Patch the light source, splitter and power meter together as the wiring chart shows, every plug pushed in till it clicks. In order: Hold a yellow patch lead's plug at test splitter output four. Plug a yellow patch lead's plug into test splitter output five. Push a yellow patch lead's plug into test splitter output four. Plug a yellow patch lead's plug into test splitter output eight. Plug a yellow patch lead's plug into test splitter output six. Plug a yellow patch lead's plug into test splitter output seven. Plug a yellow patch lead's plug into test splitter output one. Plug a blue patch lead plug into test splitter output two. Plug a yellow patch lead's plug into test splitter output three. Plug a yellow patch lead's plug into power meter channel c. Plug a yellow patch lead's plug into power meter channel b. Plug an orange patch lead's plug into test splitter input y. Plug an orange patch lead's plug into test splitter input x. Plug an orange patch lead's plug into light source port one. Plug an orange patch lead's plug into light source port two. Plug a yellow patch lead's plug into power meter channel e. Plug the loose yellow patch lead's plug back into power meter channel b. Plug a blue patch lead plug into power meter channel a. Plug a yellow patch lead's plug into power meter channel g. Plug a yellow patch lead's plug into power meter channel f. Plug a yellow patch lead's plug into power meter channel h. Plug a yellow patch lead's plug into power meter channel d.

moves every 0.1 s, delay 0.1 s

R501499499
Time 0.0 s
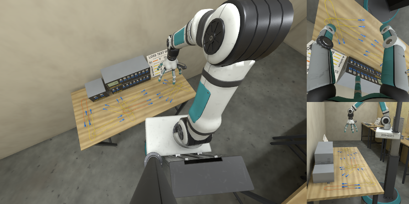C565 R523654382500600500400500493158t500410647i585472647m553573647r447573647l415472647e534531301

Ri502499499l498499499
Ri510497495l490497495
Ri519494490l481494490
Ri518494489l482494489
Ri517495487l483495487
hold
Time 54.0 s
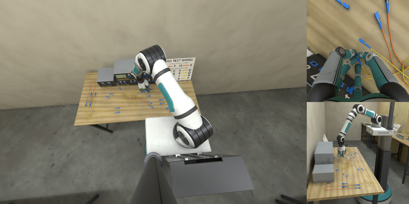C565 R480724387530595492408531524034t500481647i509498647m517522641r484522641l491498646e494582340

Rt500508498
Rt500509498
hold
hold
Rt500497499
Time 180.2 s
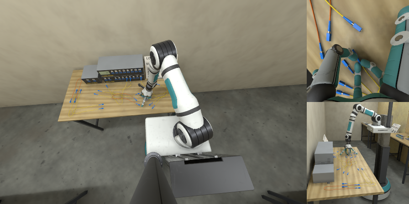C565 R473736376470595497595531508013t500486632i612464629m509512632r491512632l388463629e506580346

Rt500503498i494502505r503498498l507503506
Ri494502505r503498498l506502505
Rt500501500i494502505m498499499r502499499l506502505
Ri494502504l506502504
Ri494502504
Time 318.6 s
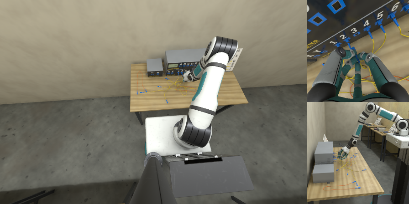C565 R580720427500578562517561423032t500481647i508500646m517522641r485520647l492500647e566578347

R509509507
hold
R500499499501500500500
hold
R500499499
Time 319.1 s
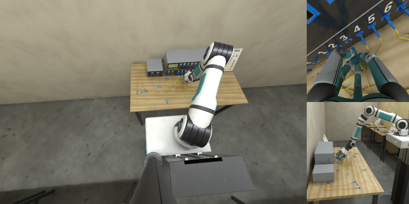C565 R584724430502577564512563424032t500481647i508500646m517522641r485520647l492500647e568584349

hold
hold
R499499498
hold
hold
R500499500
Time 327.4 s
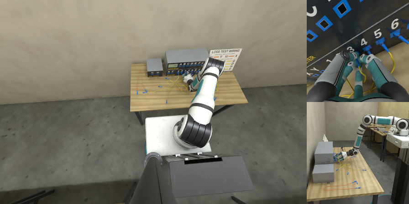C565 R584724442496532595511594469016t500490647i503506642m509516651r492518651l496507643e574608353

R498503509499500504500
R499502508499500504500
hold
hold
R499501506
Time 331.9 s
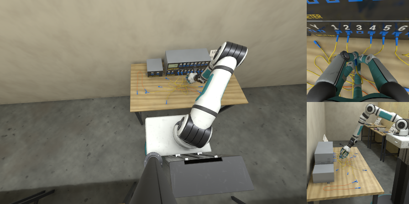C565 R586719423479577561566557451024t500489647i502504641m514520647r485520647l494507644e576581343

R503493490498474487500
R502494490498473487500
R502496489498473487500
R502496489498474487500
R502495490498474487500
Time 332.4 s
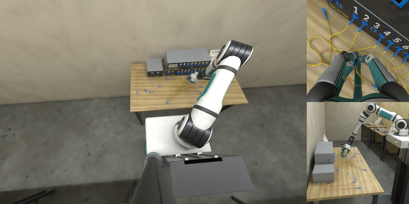C565 R587717417472584546593536490024t500489647i501504641m514520647r485520647l494507644e578578341

R502496490497474486500
R502497490497474486500
R501497490496474487500
R501497490496474487500
R501497490496474487500
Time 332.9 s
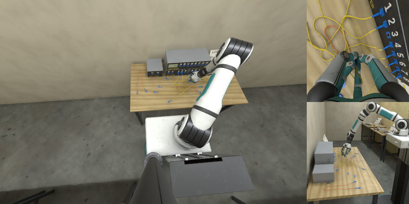C565 R588715411476593528592513536024t500489647i501504641m514520647r485520647l494507644e575575341

R502497490496474487500
R502498490495474487500
R501499490495474487500
R501499490495474487500
R501499490494474487500
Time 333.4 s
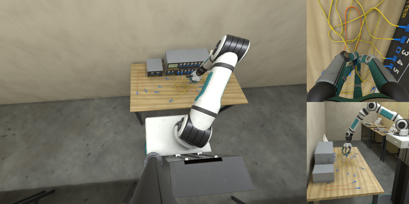C565 R590715406490599511565498576024t500489648i502504641m514520647r485520647l495507644e571573342

R501499490494474487500
R501499490494473488500
R501499490494473488500
R501499490493474488500
R501499490493474489500
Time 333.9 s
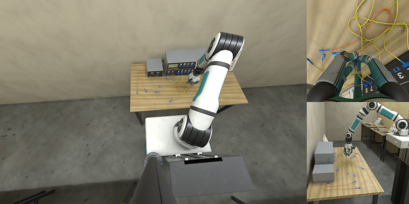C565 R591715401510599500519498598024t500489648i502504641m514520647r485520647l495507644e565571343

R502499490493474489500
R502499490492474489500
R501499490492474489500
R501499490492474490500
R502500489492473490500
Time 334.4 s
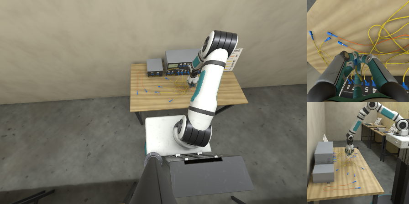C565 R593715395531595496471513595024t500489648i502504641m514520647r485520647l495507644e559570344

R502500489492473491500
R502500489492474491500
R502500489491474491500
R502500489491473492500
R502501489491473493500
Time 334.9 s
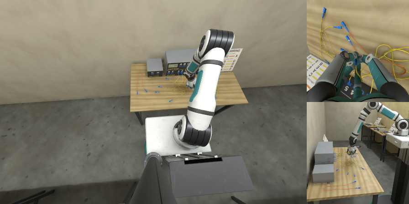C565 R594715390547588502433534566024t500489648i502504641m514520647r485520647l495507644e555568345

R503501488491473493500
R503502488491473493500
R503502488492473494500
R503503488492472495500
R504504488491472495500
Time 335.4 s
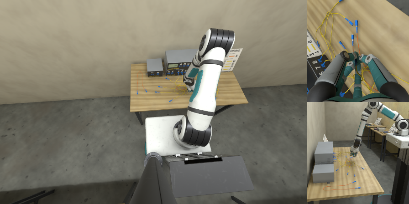C565 R596716385553584514416551518024t500489648i502504641m514520647r485520647l495507644e555567344

R504505488491472495500
R504506489492472496500
R504507489493472497500
R504509489493474498500
R504512488494481500500
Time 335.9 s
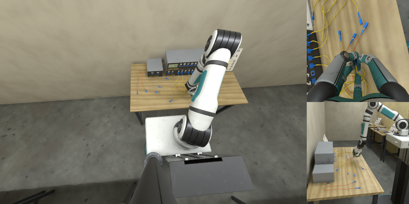C565 R598720379548583528424556466024t500489648i502504641m514520647r485520647l495507644e560568343

R504513488496490501500
R502508491498496500500
hold
hold
R500499499
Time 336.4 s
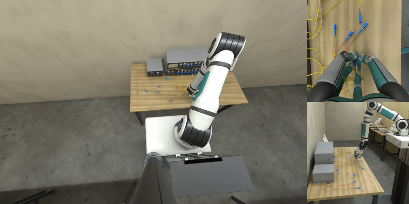C565 R599724376544585530430553452024t500489648i502504641m514520647r485520647l495507644e566570343

hold
R501501499
R500505499
R500508499
R500508499
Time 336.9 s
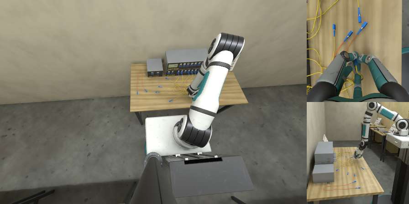C565 R599726375544585530430553453024t500489648i502504641m514520647r485520647l495507644e566571343

R500508500
R500509500
R500507499
R500503499
hold
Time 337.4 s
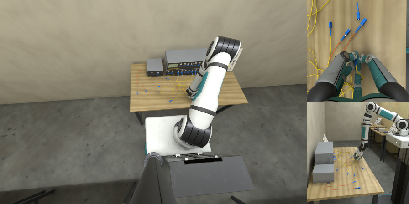C565 R599730376544585530430553453024t500489648i502504641m514520647r485520647l495507644e567576345

hold
Rt500497500i506498504l496497502
Rt500491500i506498501l494498501
Ri506498501
Rt500491499i506498501l494498501
Rt500491499i506497501l495496501
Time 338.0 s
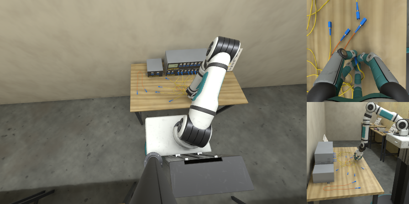C565 R599731376544585530430553453029t500482647i506503643m514520647r485520647l490505645e567576346

Rt500496500i505495501l496493501
Rt500500499i505495500l496492501
Rt500502500i505495500l495493500
Ri507496501l495495500
Rt500501500i508496502l494497500
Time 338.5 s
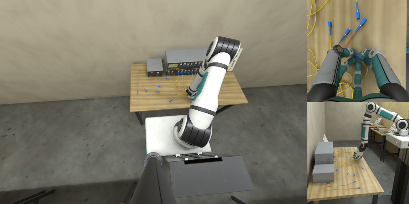C565 R599731376544585530430553453033t500477646i514496643m514520647r485520647l484497646e567576346

Ri509497502l493497501
Ri509497502l492497501
hold
R500496499
R500485499
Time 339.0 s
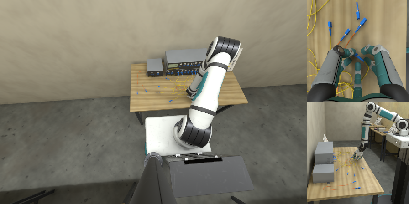C565 R599731376544585530430553453032t500477646i526492646m514520647r485520647l474492646e567576346

R500475499
R500470499
R500474499
R500485499
hold
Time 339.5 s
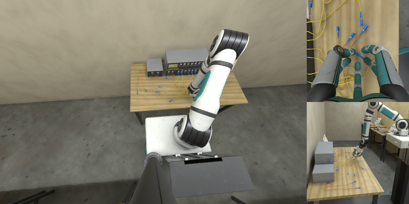C565 R599719376544585530430553453032t500477646i527491646m514520647r485520647l473491647e565566340

hold
hold
hold
hold
hold
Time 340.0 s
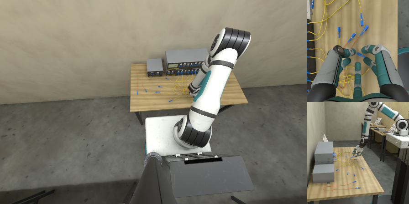C565 R599718376544585530430553453032t500477646i527491646m514520647r485520647l473491647e564565340

hold
hold
hold
hold
hold
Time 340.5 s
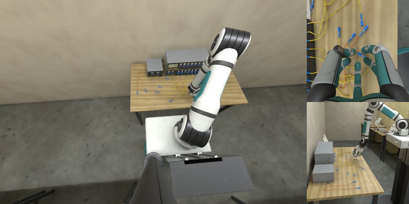C565 R599718376544585530430553453032t500477646i527491646m514520647r485520647l473491647e564565340

hold
hold
hold
hold
hold
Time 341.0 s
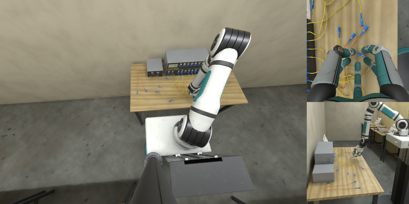C565 R599718376544585530430553453032t500477646i527491646m514520647r485520647l473491647e564565340

hold
hold
hold
hold
hold
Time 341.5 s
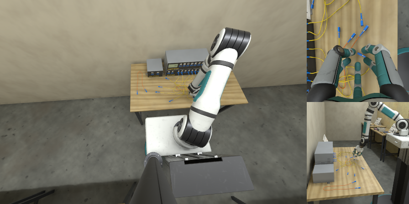C565 R599718376544585530430553453032t500477646i527491646m514520647r485520647l473491647e564565340

hold
hold
R490492500501503501500t500489500i533489506m498497490r503497490l467489506
R480486502503507502500t500484494i586472483m497496486r503496486l414472483
R474486503506516504500t500490490
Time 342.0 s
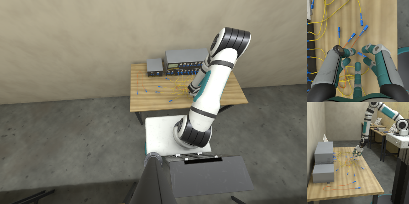C565 R597717376544585529429553454031t500475647i534489649m513518644r486518644l466489649e563564339

R473489503507524505500t500500488m500500495
R473493503508527506500t500506492
R473496504508528507500t500508496
R473498503508528507500t500507498
R474499503508528507500t500507499
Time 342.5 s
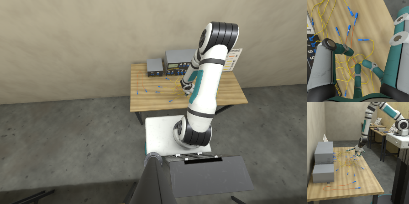C565 R583712378547586521413549495030t500471633i612464630m511516633r488516633l388464630e549559340

R475499503508528508500t500507500
R476499503508528508500t500502499i499500501m499498499r501499499l501500500
R477499503508527507500t500501500i500500499m500500499r500500499l500500499
R477500502508527508500t500501500l499500499
R478499503507528508500i501500499m501501500r500501500
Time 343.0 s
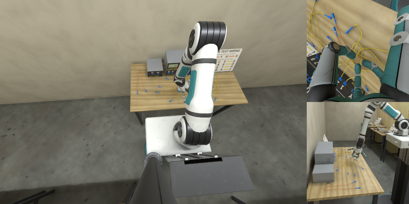C565 R569712380544589511419534548024t500478632i612463630m511515632r489515632l389464630e540559340

R478499503507528508500
R479499503507528509500
R479499502506527509500
R480499502506527509500
R480499502506528509500
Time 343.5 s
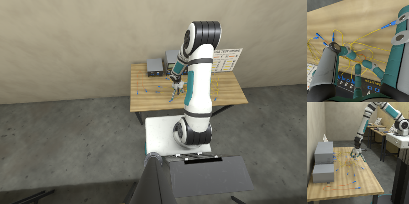C565 R556712382534594502452515587024t500480632i613463629m512516632r489516632l387464629e536559340

R480499503505528509500
R480499502504528509500
R480500502504528509500
R480499502504528509500
R481499502503528509500
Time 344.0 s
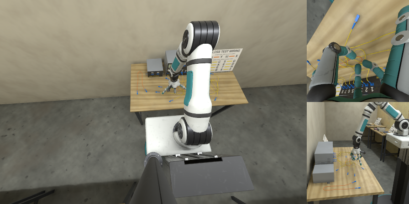C565 R544712383518598498503502600024t500480632i613463629m512516632r489516632l387464629e535559340

R481499502502528509500
R481499502502528510500
R480499502501528510500
R481499502501529509500
R480500502500529509500
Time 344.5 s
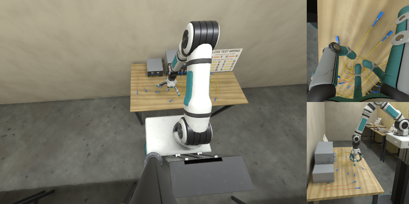C565 R532712385500600497554503584024t500480632i613463629m512516632r489516632l387464629e535559340

R480500502499528509500
R480501502499528509500
R481502501499528509500
R481505501498528509500
R482508502496528508500
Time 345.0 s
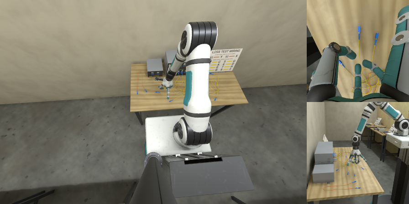C565 R521713387483599500588515544024t500480632i613463629m512516632r489516632l387464629e534560341

R483510502496528508500
R485513501495528508500
R487516500495526507500
R487519501496516505500
R487519501
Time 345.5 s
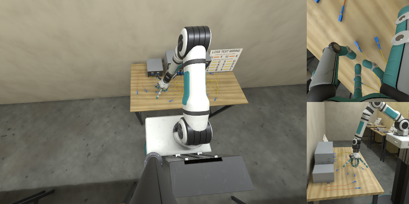C565 R510720388470595504595530489024t500480632i613463629m512516632r489516632l387464629e532568346

R492512500
R498503500500499500500
R501499499
hold
hold
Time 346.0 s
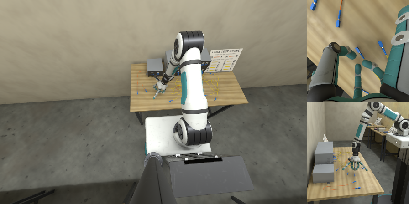C565 R507725389469595503594531488024t500480632i613463629m512516632r489516632l387464629e531571348

hold
hold
R502499500
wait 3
R501509498
R501518498500499500500
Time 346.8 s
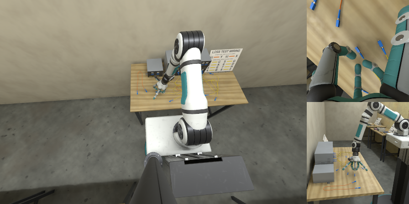C565 R507725389469595503594531488024t500480632i613463629m512516632r489516632l387464629e531571348

R501521499
R502519500501499500500
R502514499
R501509499
R501504499
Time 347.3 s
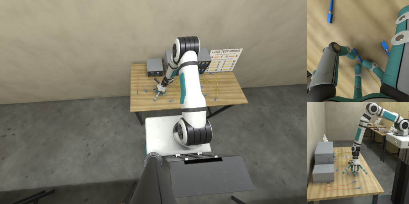C565 R508735388469595503595531489024t500480632i613463629m512516632r489516632l387464629e531579352

hold
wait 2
Rt500503500m498498501r501498501
Rt500505500m497497500r502497500
R500500499t500505500m497496500r503496500
Rt500501500m500499500r501499500
